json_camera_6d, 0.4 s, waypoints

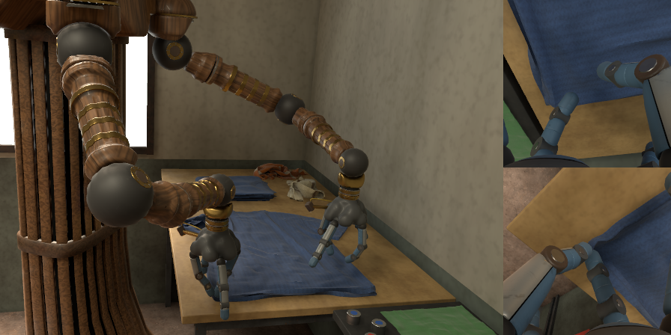R -102 327 1264, -7 96 27, 95 -2 32, 0, tips 0 -5 179, 116 0 177, -2 10 184, -116 0 177. L 262 257 1404, -9 96 27, -74 -24 63, 40, tips 0 30 179, 144 0 159, 0 -30 179, -146 0 158. Base. Camera 1484, 7 -96 -26
{"right": {"position": [-0.102, 0.327, 1.264], "rotation": [-0.315, -0.277, 0.908, 0.946, -0.020, 0.323], "gripper": 0.000, "thumb": [0.000, -0.005, 0.179], "index": [0.116, 0.000, 0.177], "middle": [-0.002, 0.010, 0.184], "ring": [-0.116, 0.000, 0.177]}, "left": {"position": [0.262, 0.257, 1.404], "rotation": [-0.666, 0.146, -0.732, -0.741, -0.244, 0.626], "gripper": 0.040, "thumb": [0.000, 0.030, 0.179], "index": [0.144, 0.000, 0.159], "middle": [0.000, -0.030, 0.179], "ring": [-0.146, 0.000, 0.158]}, "base": [0.000, 0.000, 0.000]}

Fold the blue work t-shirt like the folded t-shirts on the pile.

{"right": {"position": [-0.103, 0.332, 1.247], "rotation": [-0.271, -0.273, 0.923, 0.960, -0.009, 0.279], "gripper": 0.000, "thumb": [0.000, 0.006, 0.173], "index": [0.116, 0.000, 0.177], "middle": [0.000, -0.011, 0.173], "ring": [-0.116, 0.000, 0.177]}, "left": {"position": [0.262, 0.256, 1.404], "rotation": [-0.666, 0.147, -0.732, -0.741, -0.244, 0.626], "gripper": 0.040, "thumb": [0.000, 0.030, 0.179], "index": [0.146, 0.000, 0.158], "middle": [0.000, -0.030, 0.179], "ring": [-0.146, 0.000, 0.158]}, "base": [-0.010, -0.001, 0.044]}
